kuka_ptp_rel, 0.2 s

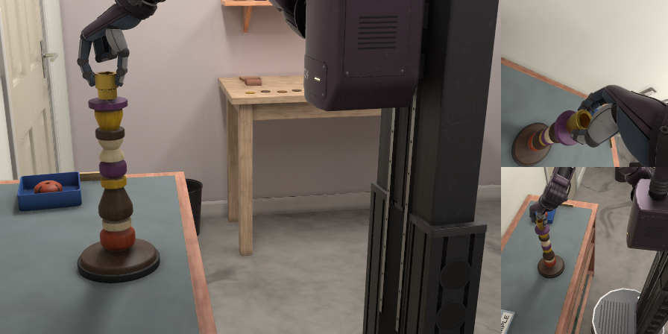R joints 135 4 -122 105 -84 73 -61, 473 30 1193, -1 0 -100, 89 -46 -1, 28, tips 13 17 104, 21 57 105, 5 58 105, -8 34 53, -17 33 47. Torso joints 770. Base. Camera 477 1033 1359, -22 -93 -30, -97 23 0

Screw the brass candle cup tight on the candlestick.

PTP_REL {A1 1.07, A2 -2.76, A3 -1.94, A4 -2.76, A5 4.70, A6 0.88, A7 2.86}
GRIP(14.3)
SET_thumb({thumb_x -2.0, thumb_y -24.6, thumb_z 8.0})
SET_index({index_x 1.2, index_y 13.5, index_z 3.9})
SET_middle({middle_x 0.3, middle_y 14.5, middle_z 5.9})
SET_ring({ring_x 0.1, ring_y -0.1, ring_z 1.1})
SET_little({little_x -0.6, little_y 0.0, little_z 1.9})
